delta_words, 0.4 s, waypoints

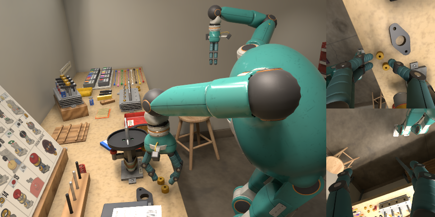R 257 293 1403, 0 100 0, -26 0 -96, 126, tips 0 -75 146, 12 74 147, -12 74 147. L -30 470 640, 1 100 1, -98 1 20, 34, tips 0 26 146, 12 -25 146, -12 -25 147. Base. Camera 1374, -2 37 93, 100 6 0

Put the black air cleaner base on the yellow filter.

R right 0 L left 8 up 86 away 8 cw 5 open 67t500537500i500463501m500463500 B500500500
